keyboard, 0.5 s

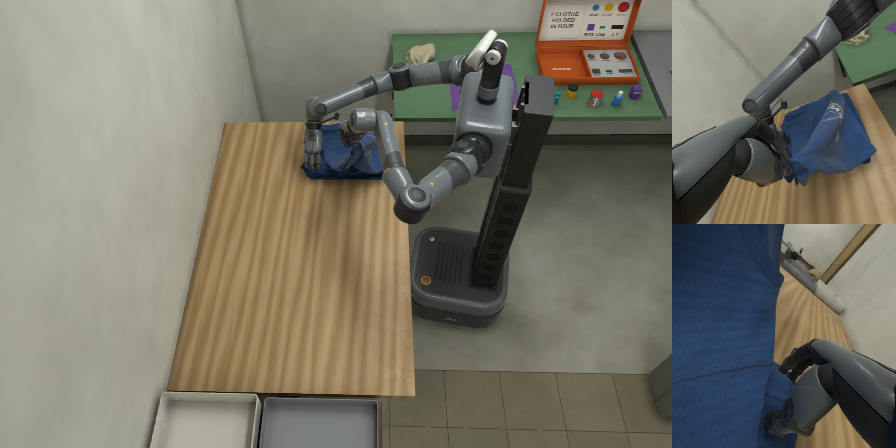R -154 1699 1533, 0 100 0, -15 0 -99, 57, tips 17 10 124, 27 83 125, 6 83 125, -16 84 121. L -3 1464 1396, 2 100 -5, 44 -6 -90, 0, tips 18 -46 123, 25 -62 122, 6 -55 127, -13 -54 121. Base. Camera 1758, -4 81 58, 100 5 0

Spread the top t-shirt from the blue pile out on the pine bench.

R> f1 x13 thumb 0 8 0 index 0 -7 0 middle 0 -8 1 ring 0 -9 0
